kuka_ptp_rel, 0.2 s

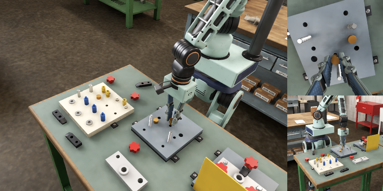R joints -48 31 -38 129 37 32 -18, 387 94 930, 0 0 -100, -1 -100 0, 18. Torso joints 424. Base. Camera 907 434 1543, -55 -53 -65, -73 68 7

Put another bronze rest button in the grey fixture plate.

PTP_REL {A1 0.81, A2 0.77, A3 1.02, A4 -0.01, A5 0.91, A6 -0.78, A7 -0.72}
GRIP(0.0)
